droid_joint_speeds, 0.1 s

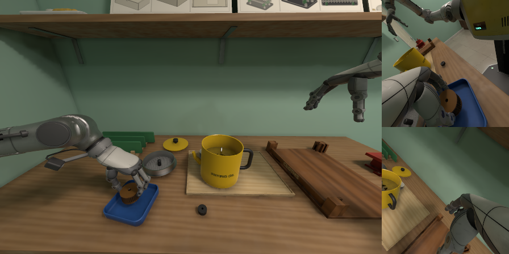R joints 0 96 54 112 101 -104 28, 409 -537 292, 0 0 -100, 100 0 0, 104, tips 9 -10 133, 25 112 135, 7 113 135, -11 113 131. L joints 87 68 -65 128 124 -59 -30, 467 93 63, 0 0 -100, 26 97 0, 48, tips 13 -16 134, 26 -80 135, 7 -80 135, -11 -47 60. Torso joints 556. Base. Head -14 24. Camera 143 -24 410, 89 -22 -41, -24 -97 0

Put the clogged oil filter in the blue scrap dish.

[0.00, 0.00, 0.00, 0.00, 0.00, 0.00, 0.00, 0.00, 0.000, 0.000, 0.000, 0.000, 0.000, 0.000, 0.000, 0.000, 0.000, 0.000, 0.000, 0.000, -0.13, -0.03, -0.09, 0.05, -0.18, 0.10, -0.01, 0.68, 0.000, 0.000, 0.000, 0.000, 0.000, 0.000, 0.000, 0.000, 0.000, 0.000, 0.000, 0.000, 0.000, 0.000, 0.000, 0.00, 0.00, 0.00]
